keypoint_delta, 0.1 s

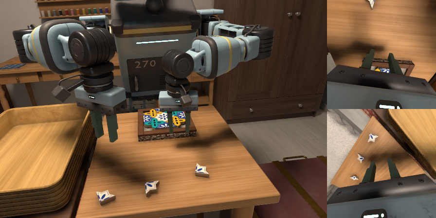R -153 284 465, -2 100 0, -88 -2 48, 34. L 33 361 605, 1 100 1, -100 1 5, 39. Base. Camera 432, -2 43 90, 100 5 0

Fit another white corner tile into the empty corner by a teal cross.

R500500500 L519506457501499502500499492 B500500500
